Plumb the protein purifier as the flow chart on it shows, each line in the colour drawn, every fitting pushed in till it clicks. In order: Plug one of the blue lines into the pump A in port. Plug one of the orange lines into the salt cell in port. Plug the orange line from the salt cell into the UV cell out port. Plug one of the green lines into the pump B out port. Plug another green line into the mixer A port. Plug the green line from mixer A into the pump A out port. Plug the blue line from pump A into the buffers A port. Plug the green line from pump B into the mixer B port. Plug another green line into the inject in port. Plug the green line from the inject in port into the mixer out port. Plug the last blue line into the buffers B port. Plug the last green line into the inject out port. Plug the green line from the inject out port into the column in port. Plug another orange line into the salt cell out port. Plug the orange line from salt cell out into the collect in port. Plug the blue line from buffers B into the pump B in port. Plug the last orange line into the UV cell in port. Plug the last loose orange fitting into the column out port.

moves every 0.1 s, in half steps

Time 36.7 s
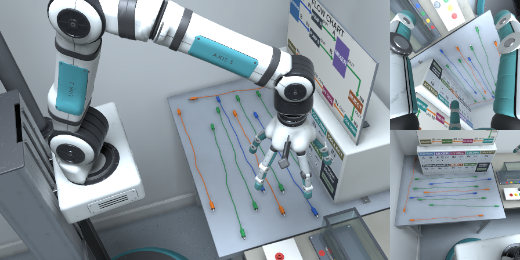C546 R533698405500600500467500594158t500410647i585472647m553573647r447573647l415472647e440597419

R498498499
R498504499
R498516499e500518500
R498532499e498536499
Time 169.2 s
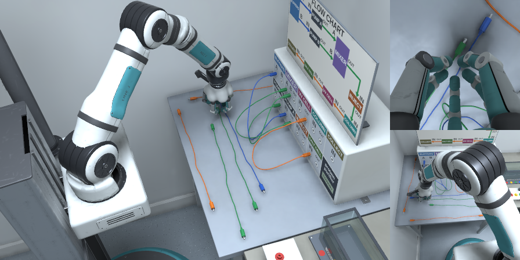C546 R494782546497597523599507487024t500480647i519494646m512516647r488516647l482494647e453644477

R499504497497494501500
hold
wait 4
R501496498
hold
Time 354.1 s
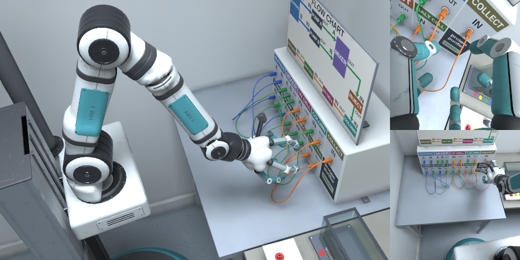C546 R540744446578558521507525403083t500450647i547485647m529540647r471540647l453485647e443618427

Rt500489500i511496500m507510500r493509500l489496500
Rt500489500i511497500m507510500r493510500l489496500
Rt500489500i512497500m507510500r493510500l488497500
Rt500489500i512497500m507509500r493510500l488497500
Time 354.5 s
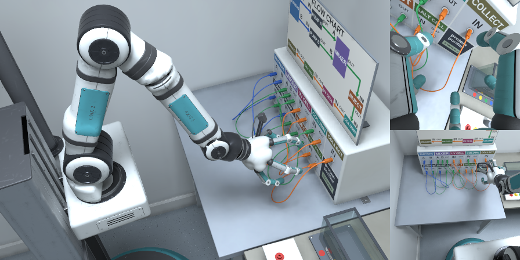C546 R540744446578558521507525403111t500436647i560481647m537551647r463551647l440480647e443618427

Rt500489500i512496500m507509500r493510500l489497500
Rt500489500i511496500m507509500r493510500l489496500
Rt500488500i511496500m507510500r493509500l489496500
Rt500487499i511496499m507510499r493509499l489496499
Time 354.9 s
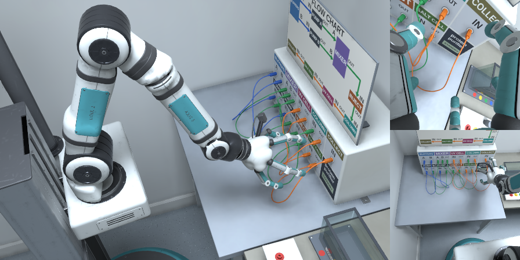C546 R540744446578558521507525403140t500422647i574476647m546563647r454563647l426476647e443618427

Rt500489499i511496499m507509499r493509499l489496499
Rt500489499i510497499m506509499r494509499l490497499
Rt500494500m504506500r496506500l493498500
Ri503499500
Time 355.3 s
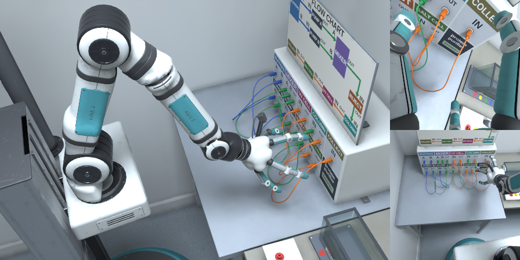C546 R540744446578558521507525403158t500410646i585472646m553573646r447573646l414472646e443618427

hold
hold
hold
hold
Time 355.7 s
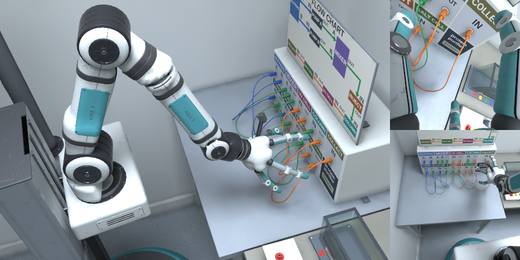C546 R540744446578558521507525403158t500410646i586472646m553573647r447573646l414472647e443618427

hold
hold
hold
hold
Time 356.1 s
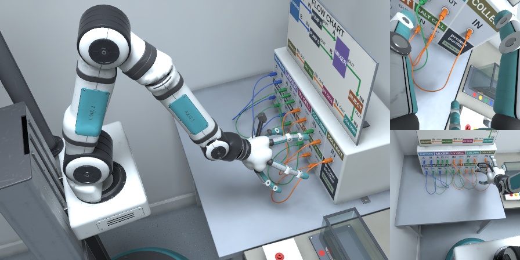C546 R540744446578558521507525403158t500410646i586472646m553573647r447573646l414472647e443618427

done
